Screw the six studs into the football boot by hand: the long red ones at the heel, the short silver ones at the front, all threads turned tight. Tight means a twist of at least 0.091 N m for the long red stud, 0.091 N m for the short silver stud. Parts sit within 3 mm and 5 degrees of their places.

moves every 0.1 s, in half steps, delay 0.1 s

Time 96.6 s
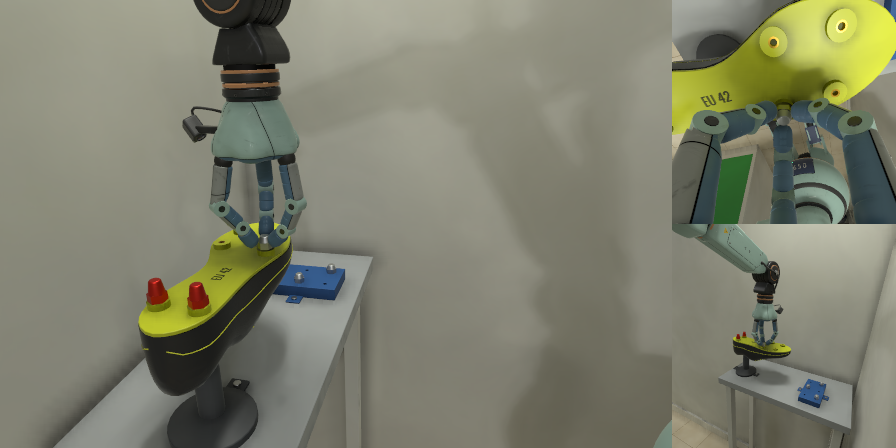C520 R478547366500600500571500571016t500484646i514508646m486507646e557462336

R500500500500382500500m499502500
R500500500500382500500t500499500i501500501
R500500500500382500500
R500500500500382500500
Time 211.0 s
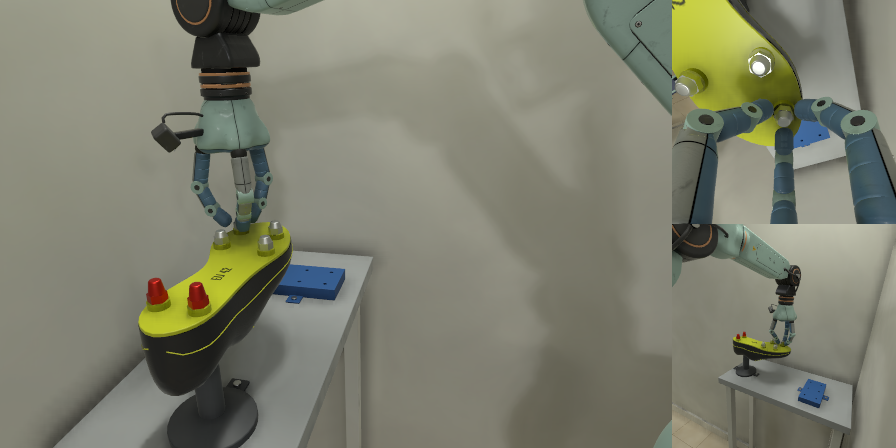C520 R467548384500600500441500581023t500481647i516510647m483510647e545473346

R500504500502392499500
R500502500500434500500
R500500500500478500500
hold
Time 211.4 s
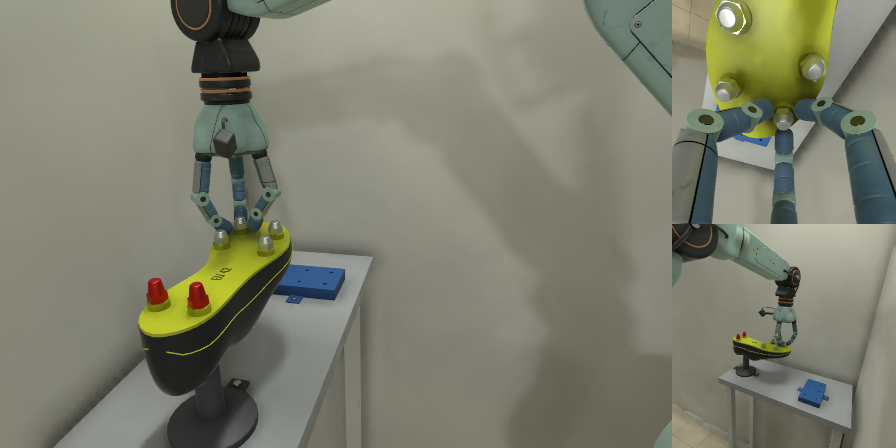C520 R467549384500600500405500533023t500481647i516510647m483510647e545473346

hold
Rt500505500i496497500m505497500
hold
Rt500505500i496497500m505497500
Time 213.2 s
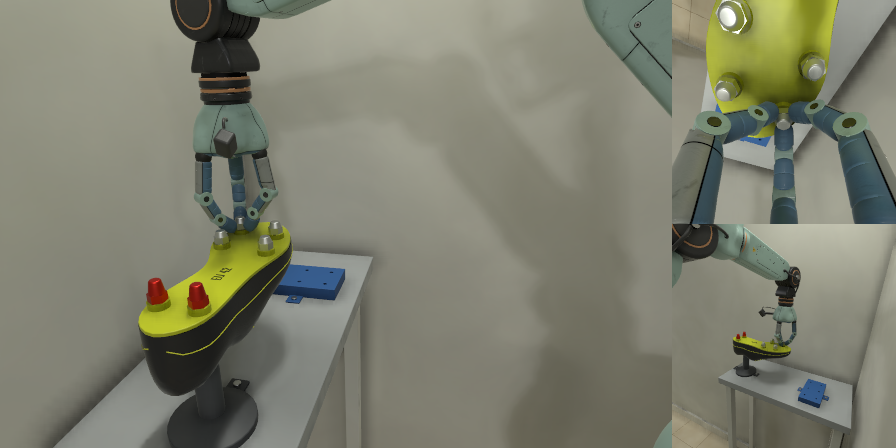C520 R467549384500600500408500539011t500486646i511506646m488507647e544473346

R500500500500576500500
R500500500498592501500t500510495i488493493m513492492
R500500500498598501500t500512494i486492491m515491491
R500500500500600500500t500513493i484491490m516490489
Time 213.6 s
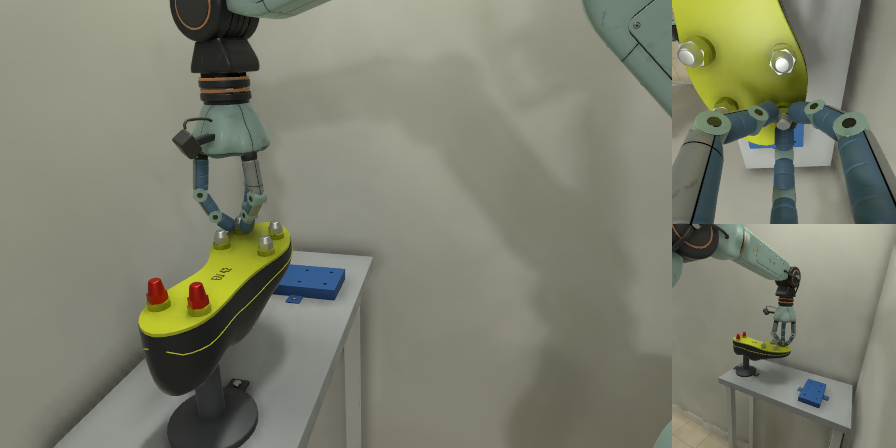C520 R467549384500600500446500584011t500486646i511506646m489507647e544473346

R500498500500600500500m517489489
R500498500500602500500t500513493
R500498500500602500500
R500500500501600502500
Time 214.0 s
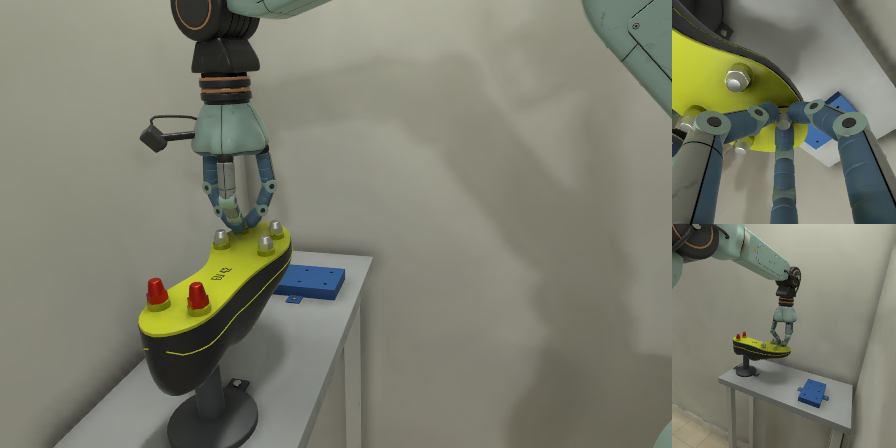C520 R467549384501600500520500598010t500486646i511506646m489507646e544473346

R500498500501600502500
R499498498500600500500
R499500498500602500500
R500500500501598502500
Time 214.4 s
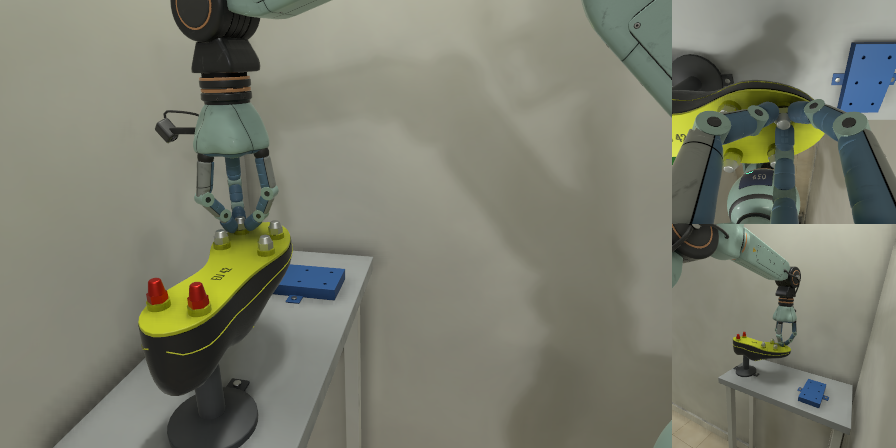C520 R467549384501600500582500557011t500486646i512506646m490508646e544473346

R498498501501582502500i482493489m514487489
R498498501498566501500
R498498501498544501500i480495489m512484490
R500498503500526500500
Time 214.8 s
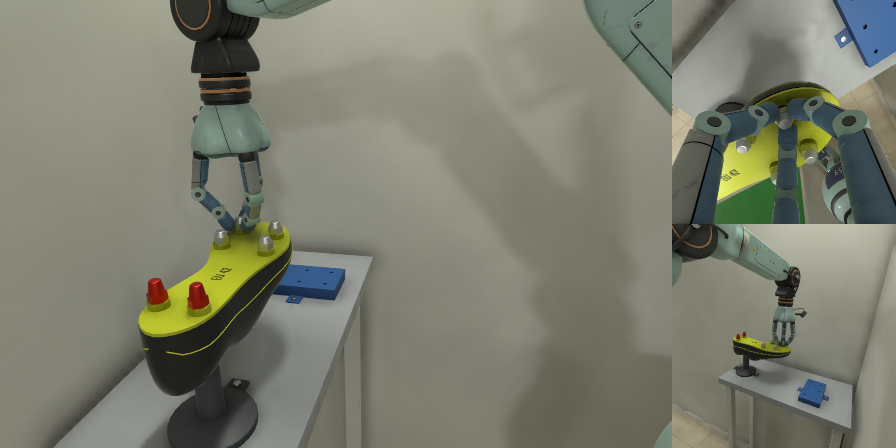C520 R467549383500600500600500504011t500486646i514503646m492510646e544473346

Ri479497489m511483490
R500500503500504500500
Ri478498489m511482490
hold
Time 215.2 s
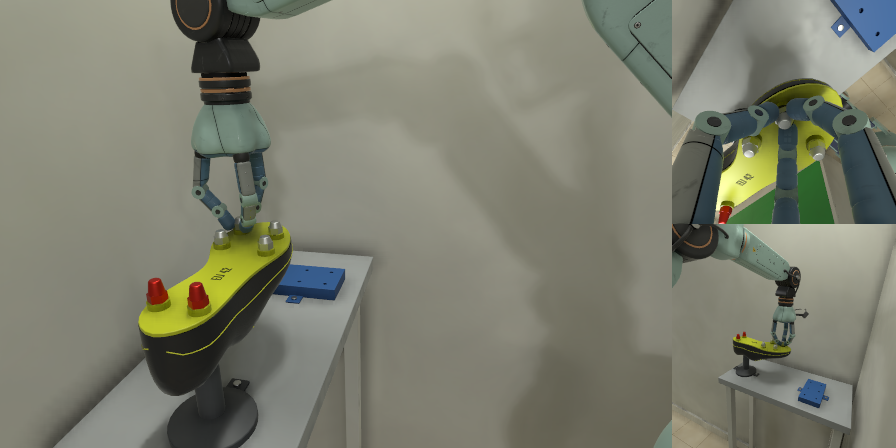C520 R467549383500600500600500496011t500486646i514503646m491509646e544473346

Rt500510495i485495493m510489493
R500498503500498500500t500503499i494499498m503495498
R500496503500496500500t500499500i501500500m499500500
R500490503t500497500i503501500m497501500
R500482500t500497499i503502499m497501499
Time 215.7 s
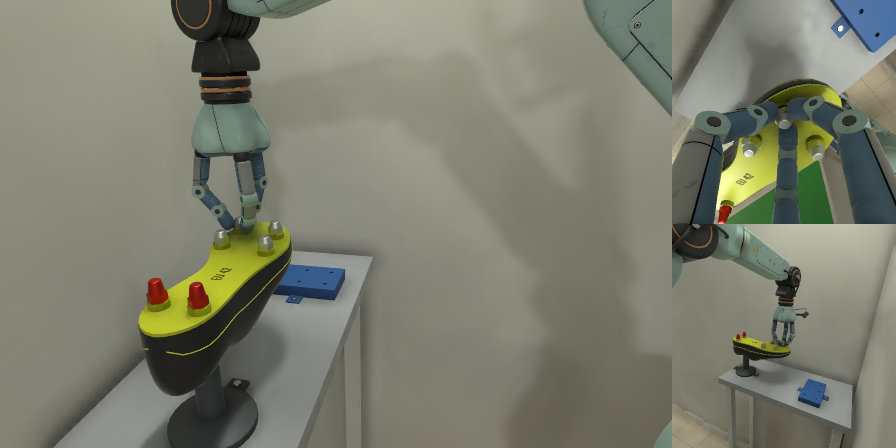C520 R467548384500600500600500498014t500485647i514504647m489511647e544473346

R500474500
R500472500i501502500m497501500
R500482500t500499501i500503501m497499501
R500494500t500499501i500503501m497499501
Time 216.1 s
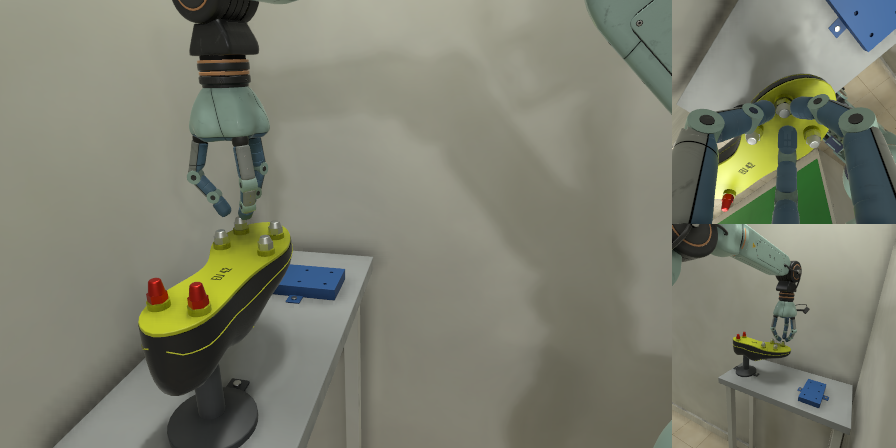C520 R467543384500600500600500498019t500482646i517506646m487511646e545472346

hold
Ri500502500m498499500
R500498497500496500500
R497488484500482500500
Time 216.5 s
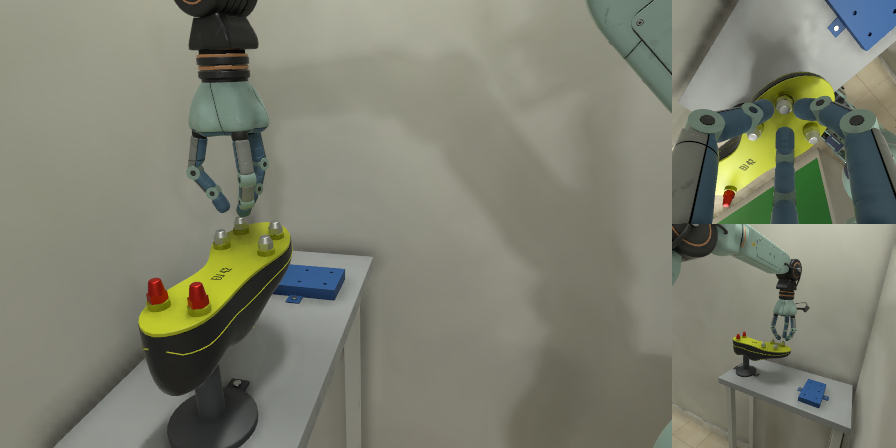C520 R467542383500600500600500499022t500481647i516509646m484510647e545472346

R492480467500460500500
R487480440500432500500
R483484414500412500500
R480488398500402500500
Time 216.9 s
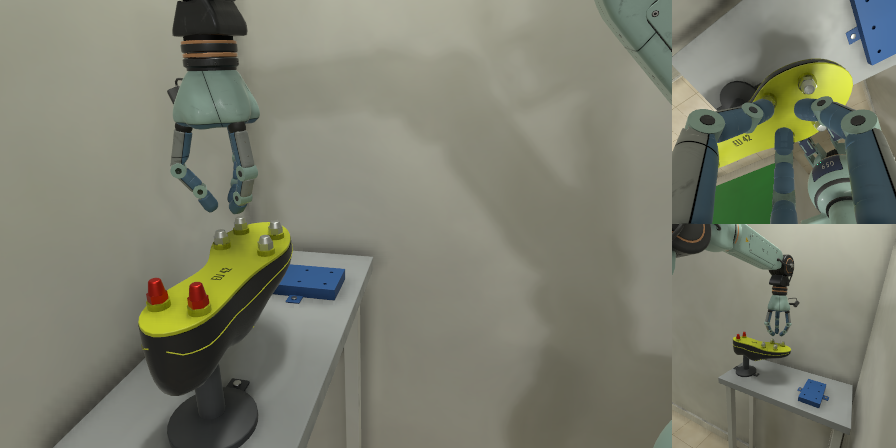C520 R464538371500600500590500544022t500481647i517509646m484510647e546470341

R478494395500400500500
R476500393500400500500
R478504395499400498500
R482506409499400498500
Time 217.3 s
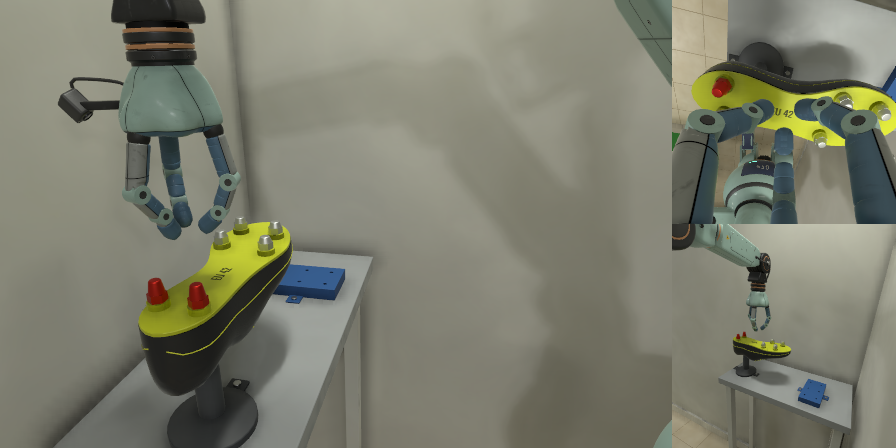C520 R460538348500600500534500594022t500481647i517509646m483510647e545469332

R485512428500404500500
R490520455498426501500
R496524480497452500500
R499522493499474498500
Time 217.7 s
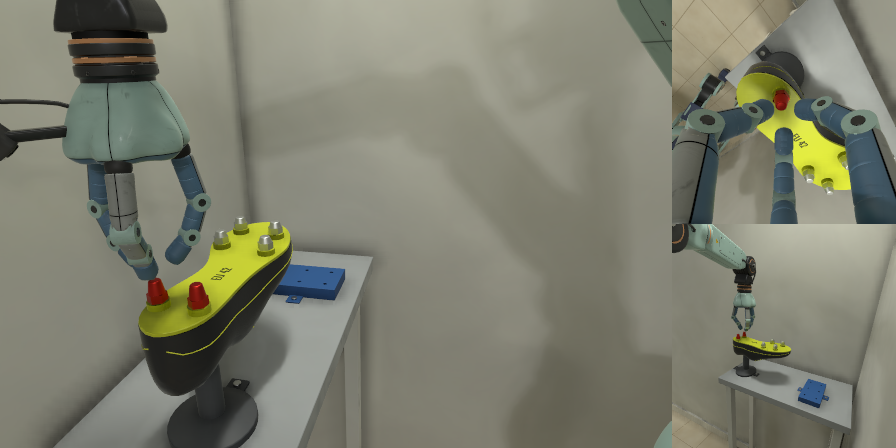C520 R458542337500600500479500598022t500481647i517509646m483509647e544470329

R500520497500490500500
R500524500
R501528502
R501522502
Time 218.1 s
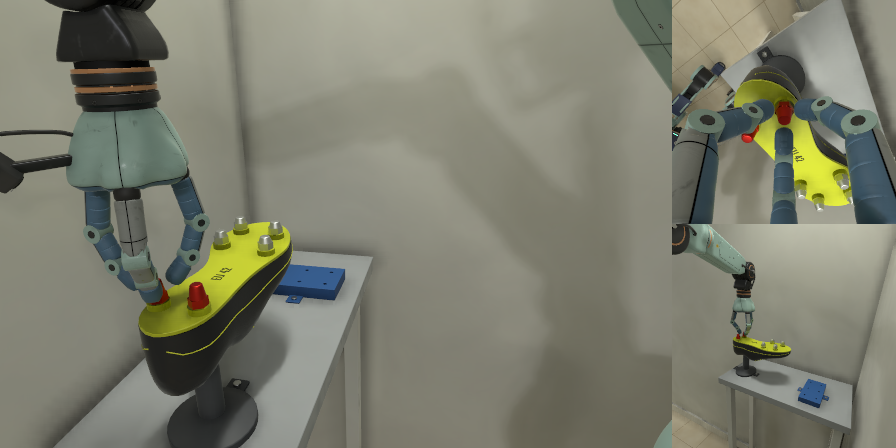C520 R458547337500600500474500597022t500481647i517509646m483509647e543470329

R500510500
hold
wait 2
Rt500505500i496498500m504497500
hold
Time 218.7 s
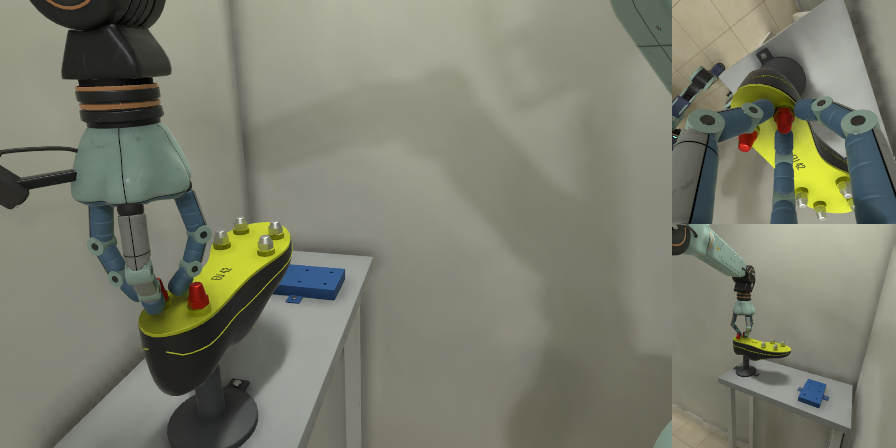C520 R458548337500600500474500597022t500481647i517509646m484509647e543471329

Rt500505500i496498500m505497500
Rt500505500i496497500m505498500
Rt500500499i498499500m501500500
Rt500506497i493496496m507496496
R498502501t500511494i487493492m513492491
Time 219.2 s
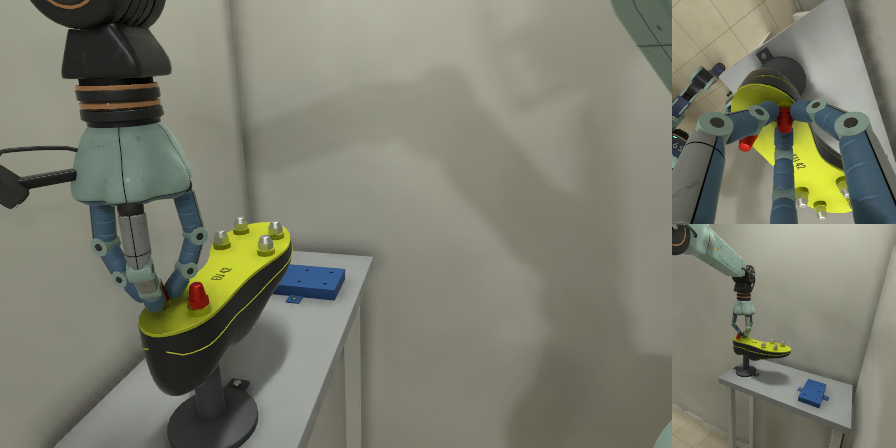C520 R458548337500600500474500597014t500486647i513508647m487507648e543471329

Rt500513493i485491490m516491490
Rt500512494i486492492m515492491
Rt500512494i486492492
hold
Rm515491491
R500500500500502500500t500513493i485492491m516491490
R500500500500508500500
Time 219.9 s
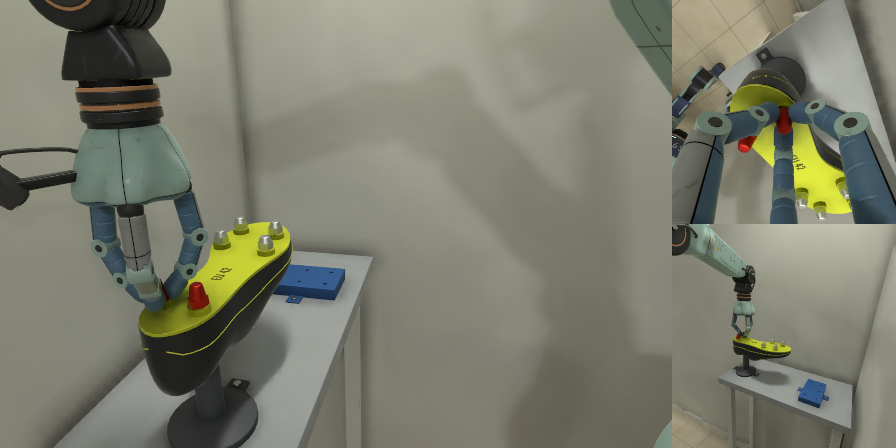C520 R458549337500600500475500597011t500487646i512507646m488506646e543471329

R500498500500520500500i485491491
R500498500500532500500m516490490
R500500500500540500500
R498500501500542500500i483493490
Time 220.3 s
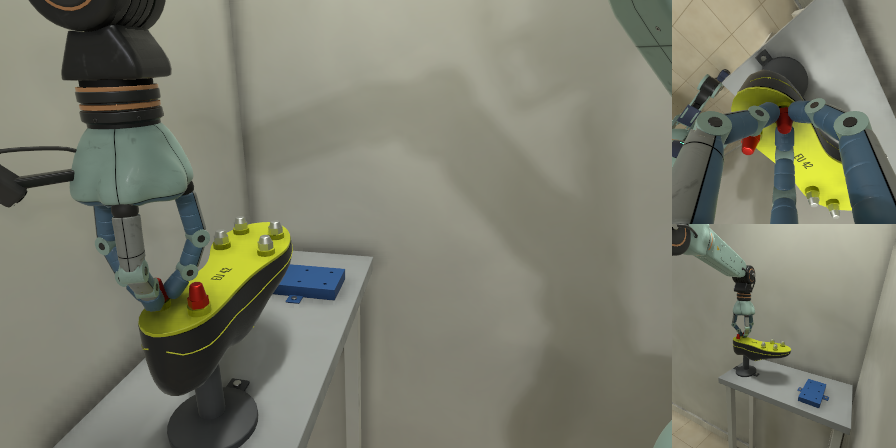C520 R458548337500600500492500600011t500487646i513505646m489508646e543471329

R498500501500534500500i482494490m514487490
R497500500500526500500
R497500500500516500500i480496489m512485490
R497500500500508500500
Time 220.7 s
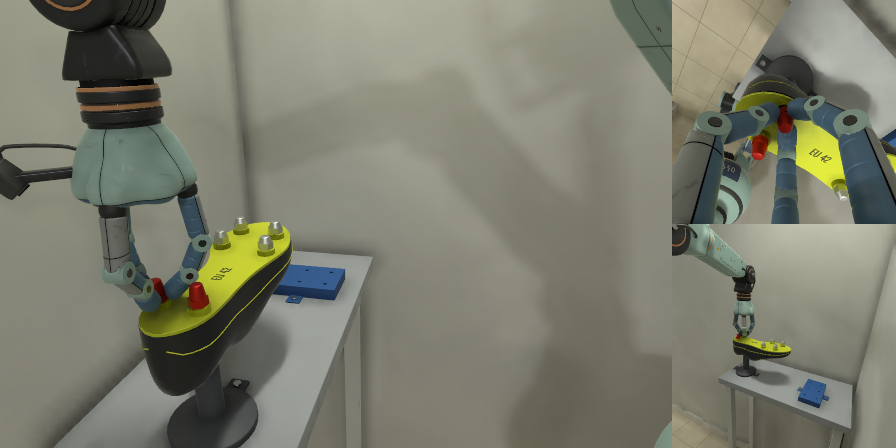C520 R458549337501600500516500599011t500487646i514504646m491509646e543471329

hold
Ri479497489m511484490
hold
Rt500507497i489498496m506493496
R498498501500498503500t500499500i500499500m501500500
R498494501500496503500t500498500i502501500m498501500
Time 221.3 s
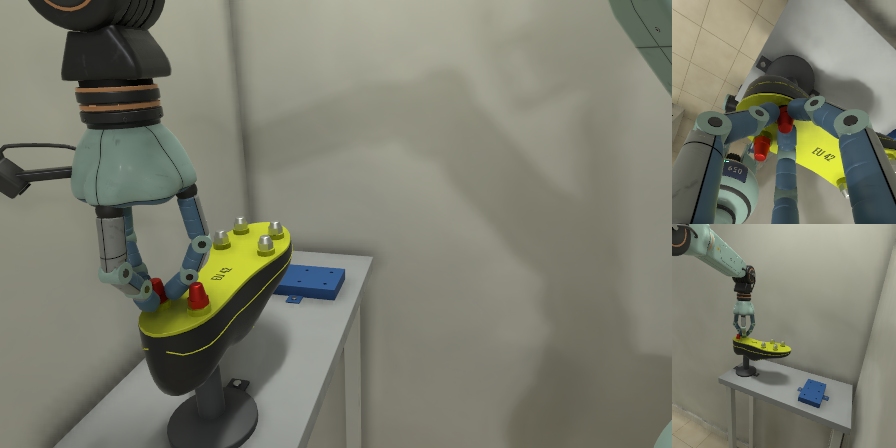C520 R458548337500600500517500599012t500487646i514504646m491509646e543470329

R498486501500498500500t500496500i503502500m497502500
R497478500
R500472500m497501500
R500474500t500499500i500502500m497500500
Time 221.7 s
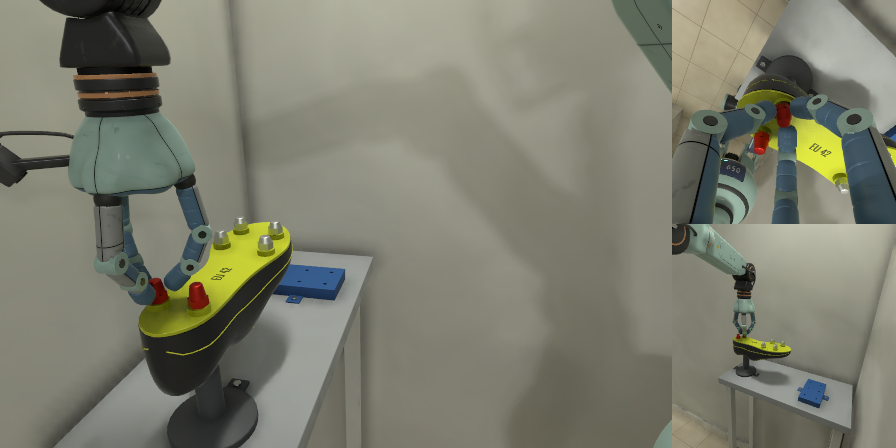C520 R458545337500600500516500599019t500483646i517506646m488511646e544470329

Rt500499500i499503500m497499500
R500498500m497499500
Ri500502500
hold
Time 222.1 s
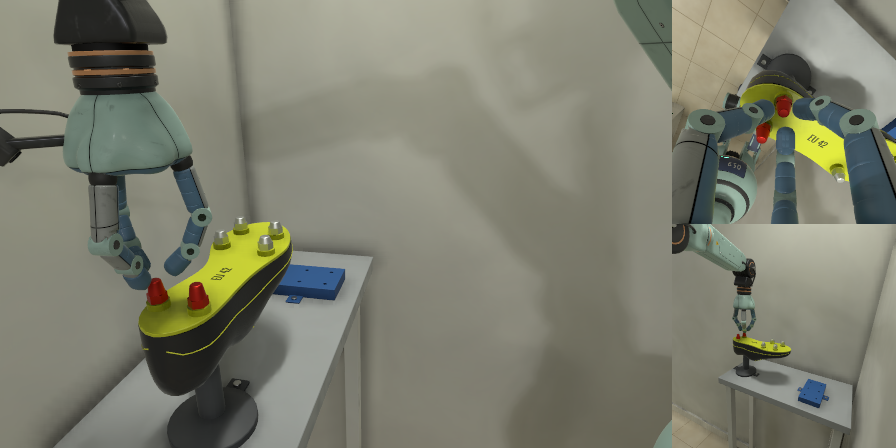C520 R458542337500600500516500599021t500482646i516509646m485510646e544470329

R506490498500512500500
R515474495500532500500
R530474492500552500500
R549490489500566500500
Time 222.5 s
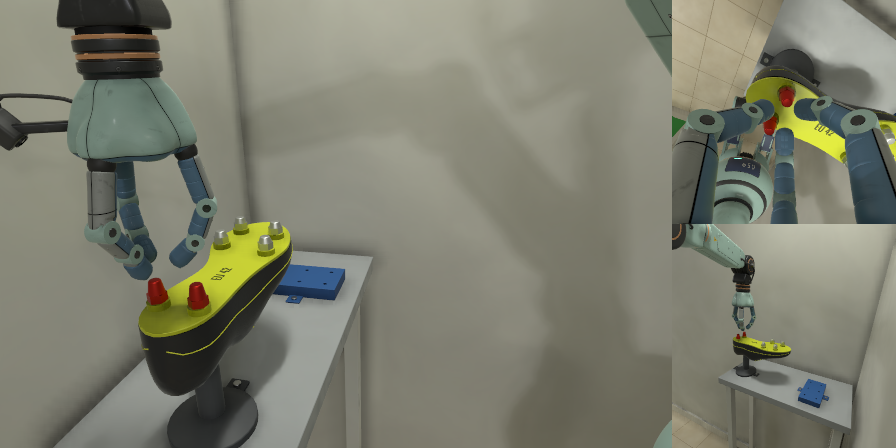C520 R461539336500600500538500593022t500481646i517509646m484510646e548467328

R546508489500568500500
R529522494500562500500
R509528498500542500500
R502524499
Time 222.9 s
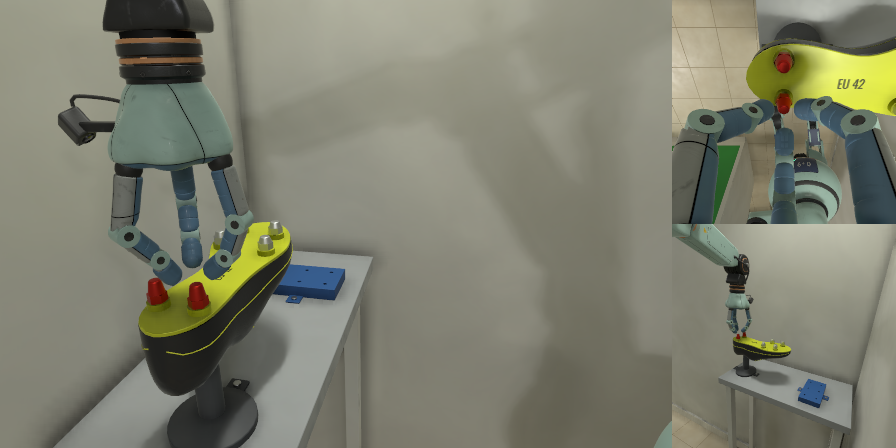C520 R468542334500600500573500568022t500481646i517509646m484510646e553463327

R500522500500500500500
R500526500
R500524500
R500516500
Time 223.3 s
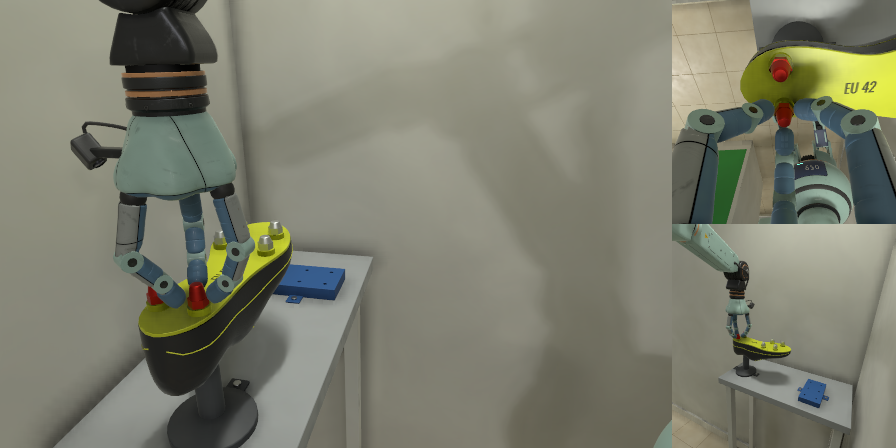C520 R468547334500600500574500568022t500481646i517509646m484510646e552464328

hold
R500502500
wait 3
Rt500505500i496498500m503497500
hold
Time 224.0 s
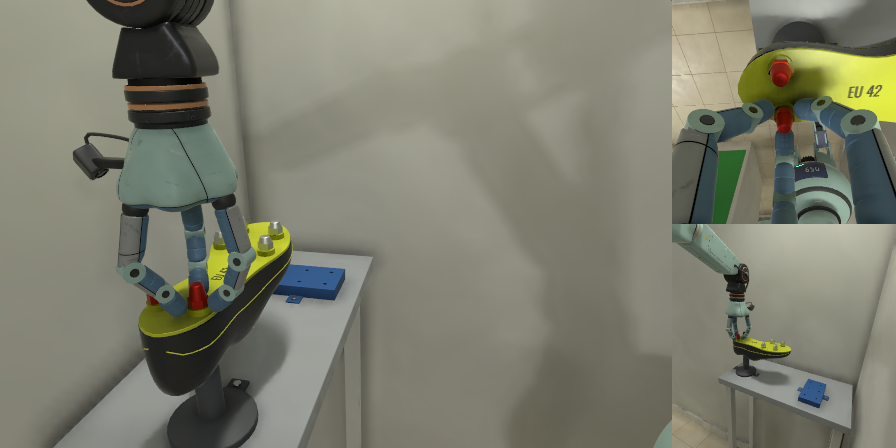C520 R468548334500600500573500568022t500482646i517509646m484510646e552464328

Ri496498500m503498500
Rt500505500i496498500m504498500
Rt500499500i499500500m504498500
Rt500499500m502499500
Rt500506497i493496496m506497496
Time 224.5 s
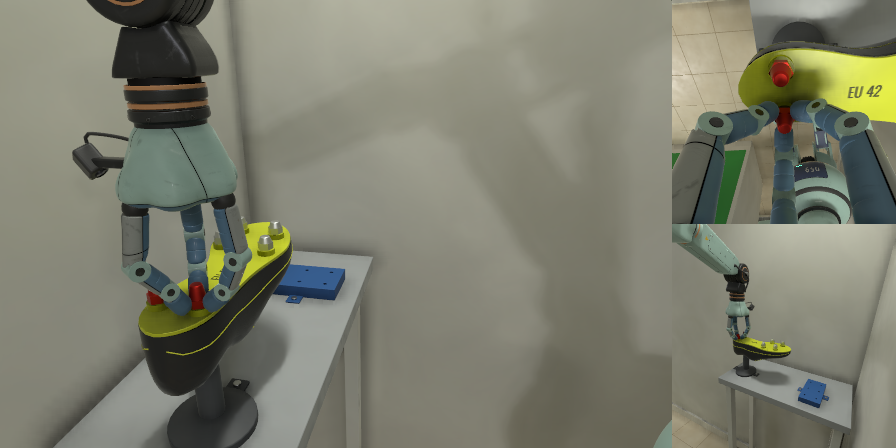C520 R468548334500600500573500568012t500486647i513507647m488507646e552464328

Rt500512494i486492492m512493492
hold
Rt500510495
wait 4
R500498500500504500500
R500498500500510500500
R500500500500518500500
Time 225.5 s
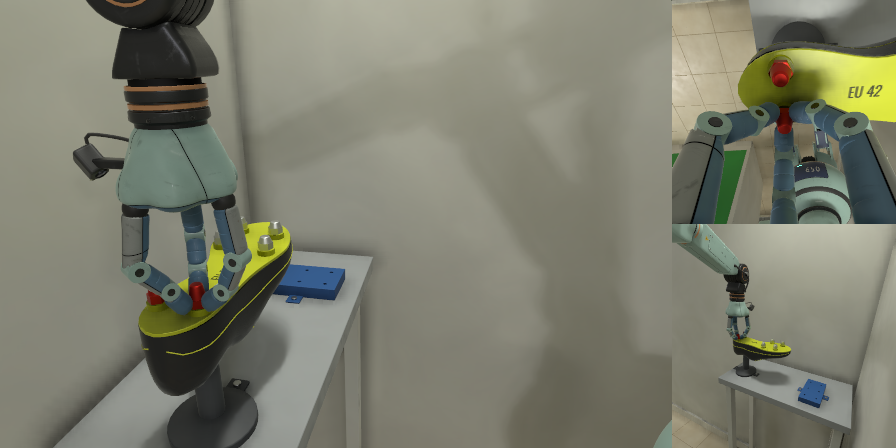C520 R468548334500600500575500566011t500487646i512507646m488507646e552464328

R500500500500530500500
R500498500500536500500
R500498500500538500500i486495493
R500500503500532500500t500511495i484495492m510491493
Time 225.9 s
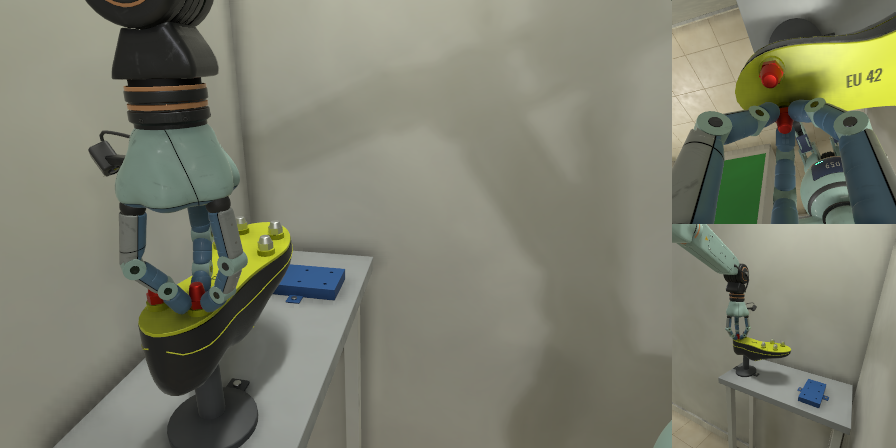C520 R468548334500600500588500548011t500487646i513505646m490508646e552464328

R500500503500526500500t500512494i482495490m511489492
R500498503500516500500t500513493i480495489m512487491
Rt500514493i479496489m512486491
R501500502500502500500i478496489
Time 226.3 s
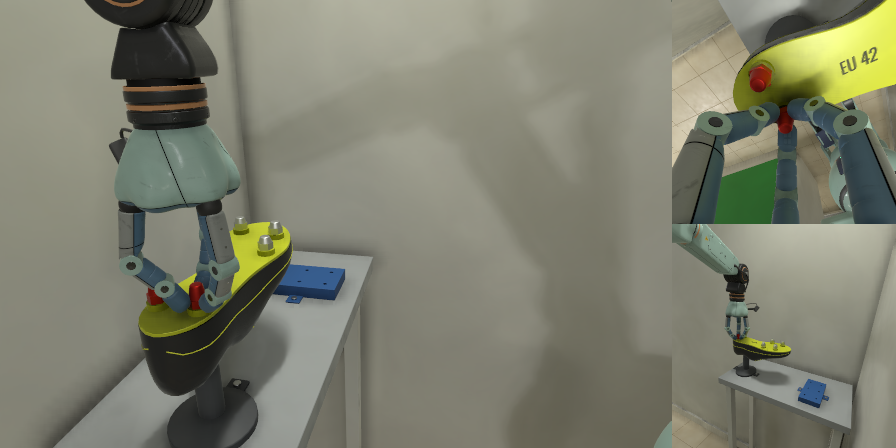C520 R468548334500600500594500533011t500487646i514504646m490509645e552464328

Ri478497489m512485491
hold
R500498503t500507497i489497495m506493496
R500498503500498500500t500501500i500499500m500500499
R500494503t500498500i502501500m498501500
R501486502t500496500i503502500m497502500
